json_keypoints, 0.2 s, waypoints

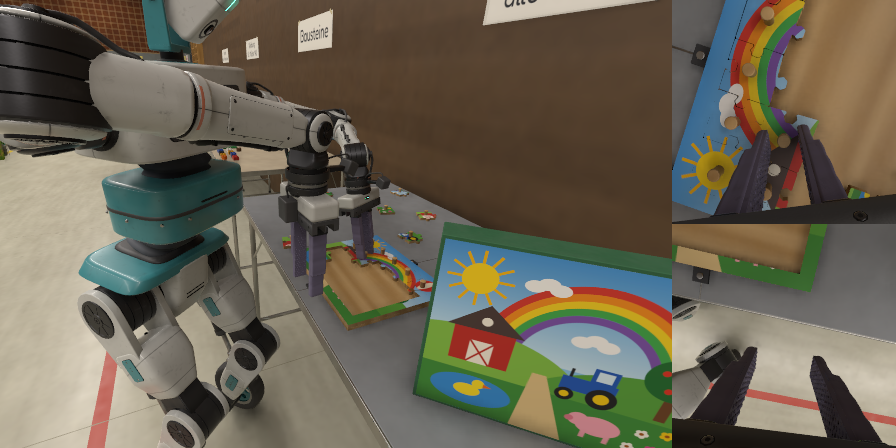R 412 -90 128, 0 0 -100, 79 -62 0, 58. L 427 227 33, 20 -5 -98, -26 -97 0, 30. Base. Camera 639 -542 458, -33 85 -40, 92 38 4
{"right": {"points": [411.6, -90.0, 248.2, 381.3, -65.6, 128.2, 442.6, -113.6, 128.2]}, "left": {"points": [403.3, 233.2, 150.2, 420.4, 203.0, 32.6, 433.5, 251.6, 32.8]}, "base": [0.0, 0.0, 0.000]}

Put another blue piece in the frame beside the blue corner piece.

{"right": {"points": [411.6, -90.0, 248.3, 381.3, -65.6, 128.3, 442.6, -113.6, 128.3]}, "left": {"points": [401.8, 236.3, 178.6, 416.0, 193.0, 60.9, 434.8, 269.1, 61.2]}, "base": [0.1, 0.0, 0.000]}
